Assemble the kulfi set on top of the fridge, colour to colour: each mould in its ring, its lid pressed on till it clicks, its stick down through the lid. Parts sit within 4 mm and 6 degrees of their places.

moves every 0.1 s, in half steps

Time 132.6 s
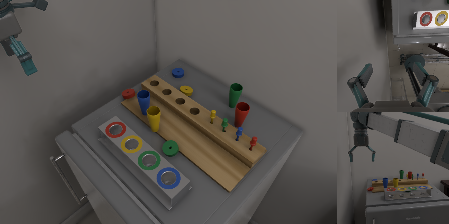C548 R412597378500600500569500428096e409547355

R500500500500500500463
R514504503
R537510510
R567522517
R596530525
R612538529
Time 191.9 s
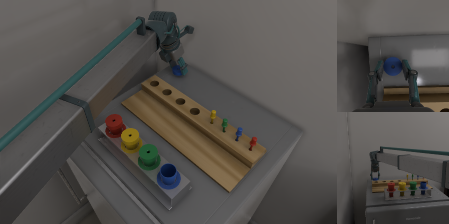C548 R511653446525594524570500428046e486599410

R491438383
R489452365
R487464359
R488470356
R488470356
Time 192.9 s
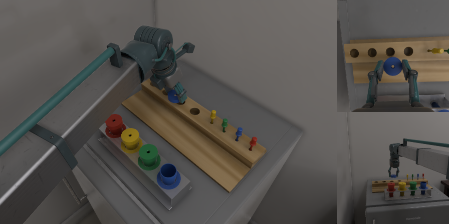C548 R506637391525594524570500428046e479585356

R487472355
R487472355
R488472356
R488472356
R488472356
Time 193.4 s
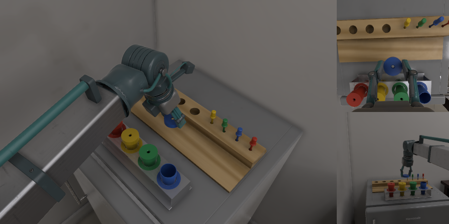C548 R503632362525594524570500428046e475580328

R488476356
R488482356
R489492361
R491514388
R493532422
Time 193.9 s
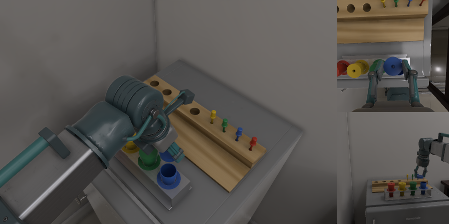C548 R500629334524594524570500428046e471578301

R495532458
R498520482
hold
hold
hold
R500510500
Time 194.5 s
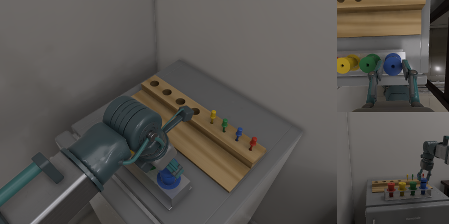C548 R500633329524594524570500428046e470582296

R500520500
R500526500
R500528500
R500528500
R500530500
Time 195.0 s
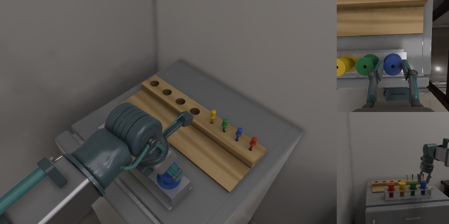C548 R500637329524594524570500428046e470586296

R500528500
R500534500
R500536500
hold
hold
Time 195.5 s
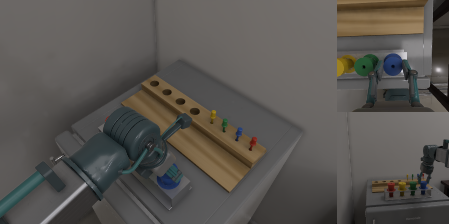C548 R500638328526593525570500428046e469587296

R501532502496500505500
hold
hold
hold
R500518500
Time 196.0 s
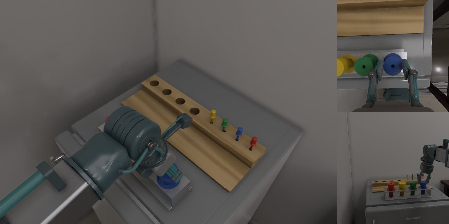C548 R500638328525594525570500428046e470587296

R500504500497500502511
R500502500
hold
hold
R500492500
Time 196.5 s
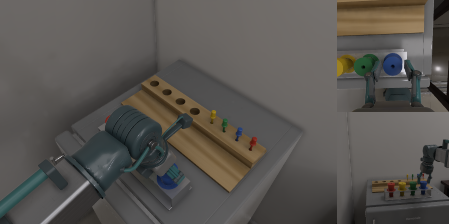C548 R500638328524594524570500428057e470586296

R501476502
R506456506498500501500
R530452529496500505500
R558460556493500507474
R581480581492502510500
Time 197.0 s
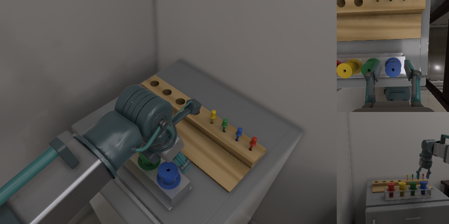C548 R505631333522595521570500428057e474580301

R592492591490502511500
R593498593490500511500
R596502593489500512500
R596502593490500511500
R596504593489500512500
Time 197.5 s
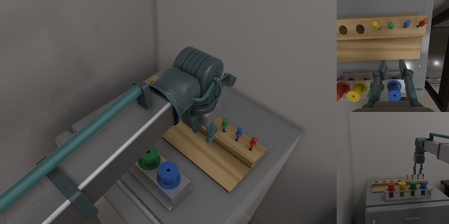C548 R524630352514598514569500428031e497577323

R593504593490500511500
R590508588489500509500
R574516574491500508500
R556522555493500507500
R532520532
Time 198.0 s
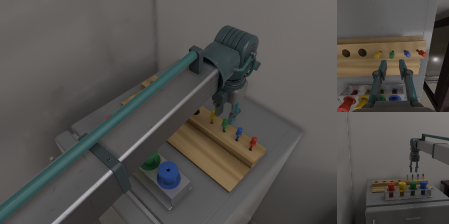C548 R540633367508599508569500428031e518578344

hold
hold
hold
R501522502
R502542503
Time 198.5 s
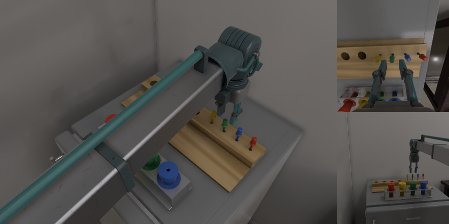C548 R541635368507599507569500428031e520580346

R502552503
R501546502
R500530500
R500514500
hold
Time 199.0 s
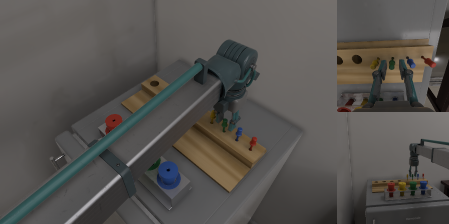C548 R541642369507599507569500428031e520587346

R500500500500500500478
hold
hold
hold
hold
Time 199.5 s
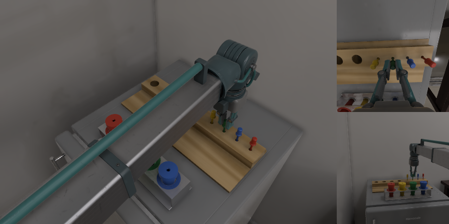C548 R541642369507599507569500428013e520587346

hold
hold
R500500500500500500496
hold
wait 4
R500500500500500500504
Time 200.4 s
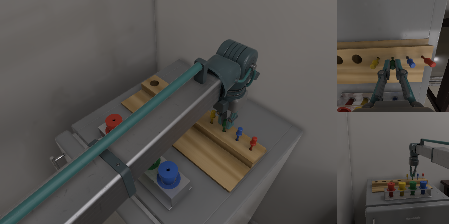C548 R541642369507599507569500428012e520587346

hold
hold
R500474500
R496444498
R489408493
R474388485
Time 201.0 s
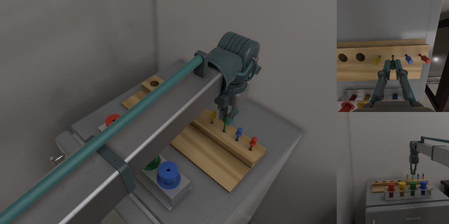C548 R541635368508599507569500428012e520581346

R451388474
R426398461498500501500
R403420450
R388440442497500502500
R381460438
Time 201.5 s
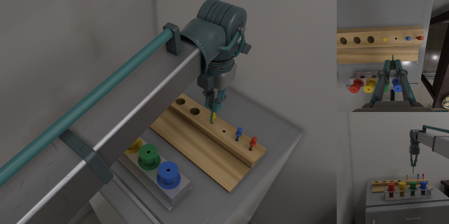C548 R526616361507600507569500428012e506564338

R375472436
R374480435
R373486436499500503500
R375494436
R381506438498500504500
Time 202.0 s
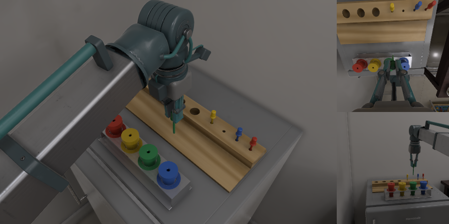C548 R501612348506600506569500428012e482560326

R405526451
R434538466
R466534483
R484520493
hold
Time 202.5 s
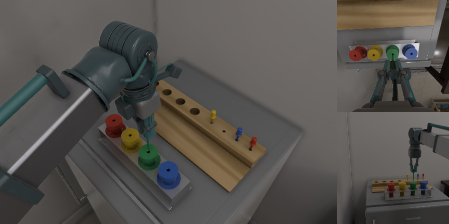C548 R488617342505600505569500428012e470565319

hold
hold
R501514502
R501530502
R501548502
